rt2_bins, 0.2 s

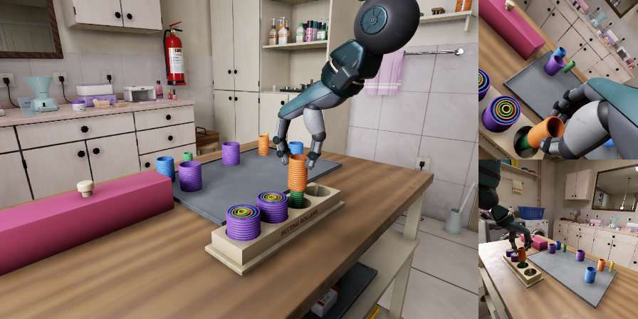R 431 24 121, 1 -3 -100, 100 6 1, 28, tips 15 25 124, 24 67 125, 6 68 125. Camera 138 417 274, 72 -62 -30, -66 -75 -2

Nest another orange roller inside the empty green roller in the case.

0 129 128 113 127 128 128 221 128 128 128 128 128 128 128 128 128
